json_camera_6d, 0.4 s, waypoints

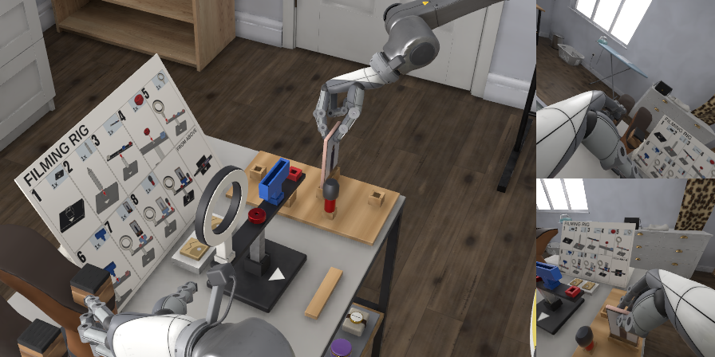R 125 -88 1523, -23 96 17, -90 -28 33, 3, tips 17 39 134, 26 59 135, 6 59 135, -11 45 61. L -157 147 968, -15 -26 96, 97 -24 9, 104, tips 9 10 133, 25 -112 135, 6 -113 135, -11 -113 131. Base. Camera 1072, 0 -76 -65
{"right": {"position": [0.125, -0.088, 1.523], "rotation": [-0.359, 0.075, -0.930, -0.904, -0.276, 0.327], "gripper": 0.003, "thumb": [0.017, 0.039, 0.134], "index": [0.026, 0.059, 0.135], "middle": [0.006, 0.059, 0.135], "ring": [-0.011, 0.045, 0.061]}, "left": {"position": [-0.157, 0.147, 0.968], "rotation": [-0.206, -0.937, -0.283, 0.967, -0.240, 0.088], "gripper": 0.104, "thumb": [0.009, 0.010, 0.133], "index": [0.025, -0.112, 0.135], "middle": [0.006, -0.113, 0.135], "ring": [-0.011, -0.113, 0.131]}, "base": [0.000, 0.000, 0.000]}

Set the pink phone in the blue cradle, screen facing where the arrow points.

{"right": {"position": [0.124, -0.101, 1.512], "rotation": [-0.360, 0.075, -0.930, -0.904, -0.275, 0.328], "gripper": 0.000, "thumb": [0.018, 0.058, 0.127], "index": [0.024, 0.050, 0.131], "middle": [0.006, 0.049, 0.130], "ring": [-0.011, 0.046, 0.060]}, "left": {"position": [-0.157, 0.147, 0.968], "rotation": [-0.205, -0.937, -0.282, 0.967, -0.238, 0.087], "gripper": 0.104, "thumb": [0.009, 0.010, 0.133], "index": [0.025, -0.112, 0.135], "middle": [0.006, -0.113, 0.135], "ring": [-0.011, -0.113, 0.131]}, "base": [0.000, 0.000, 0.000]}
